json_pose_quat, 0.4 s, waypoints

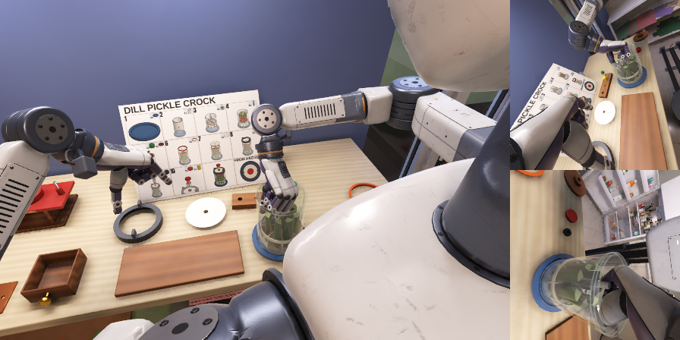R 414 5 114, -6 47 -88, -88 -43 -18, 9, tips 16 30 125, 15 64 126, 7 44 71, -10 41 63, -22 40 57. L 488 264 217, 1 0 -100, -38 92 0, 71, tips 16 12 123, 15 -105 124, 6 -44 74, -10 -40 66, -21 -39 60. Base. Camera 2 203 621, 72 -29 -63, -39 -92 -2
{"right": {"position": [0.414, 0.005, 0.114], "rotation": [0.195, -0.833, 0.495, 0.150], "gripper": 0.009, "thumb": [0.016, 0.030, 0.125], "index": [0.015, 0.064, 0.126], "middle": [0.007, 0.044, 0.071], "ring": [-0.010, 0.041, 0.063], "little": [-0.022, 0.040, 0.057]}, "left": {"position": [0.488, 0.264, 0.217], "rotation": [0.003, -0.196, 0.981, -0.002], "gripper": 0.071, "thumb": [0.016, 0.012, 0.123], "index": [0.015, -0.105, 0.124], "middle": [0.006, -0.044, 0.074], "ring": [-0.010, -0.040, 0.066], "little": [-0.021, -0.039, 0.060]}, "base": [0.000, 0.000, 0.000]}

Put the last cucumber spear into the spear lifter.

{"right": {"position": [0.414, 0.004, 0.162], "rotation": [0.195, -0.828, 0.503, 0.153], "thumb": [0.016, 0.029, 0.125], "middle": [0.007, 0.044, 0.073], "ring": [-0.010, 0.041, 0.065], "little": [-0.022, 0.040, 0.059]}, "left": {"index": [0.016, -0.106, 0.124], "middle": [0.006, -0.043, 0.074]}}
